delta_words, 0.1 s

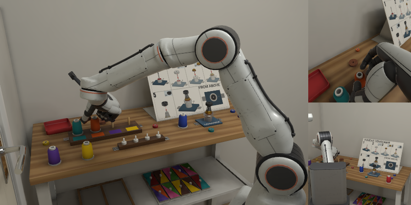R -262 442 1030, -50 80 35, 58 1 82, 24, tips 24 35 154, 24 98 157, 9 62 104, -14 57 91, -31 55 83. Base. Camera 1378, -1 34 94, 100 2 0

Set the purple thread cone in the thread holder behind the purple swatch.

R left 12 up 14 near 24 ccw 4 open 1t500500500i500500500m500500502r500500502l501500501
